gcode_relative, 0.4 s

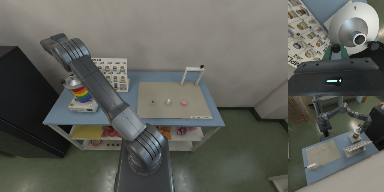R 588 502 1040, 0 0 -100, -85 52 0, 27. Base. Head 1 49. Camera -90 5 1571, 65 1 -76, 2 -100 0

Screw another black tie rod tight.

G91 G1 X0.0 Y0.9 Z0.0 A0.0 B0.0 C25.2 S38.0
